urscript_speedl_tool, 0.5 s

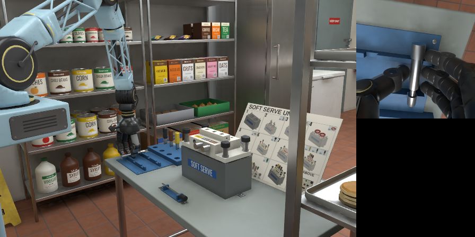R -242 497 1406, 0 100 0, -63 0 78, 17, tips 0 -21 176, 30 22 178, 0 19 178, -30 20 177. Base. Camera 527, -1 23 97, 100 3 0

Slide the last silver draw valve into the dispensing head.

speedl(in_tool([0.003, -0.015, -0.016, 0.00, 0.00, 0.00]), a=5)
rq_move(255)
set_thumb([0.000, 0.046, -0.022])
set_index([0.000, -0.030, -0.010])
set_middle([0.000, -0.028, -0.010])
set_ring([0.000, -0.027, -0.008])
set_base([0.000, 0.000, 0.000])
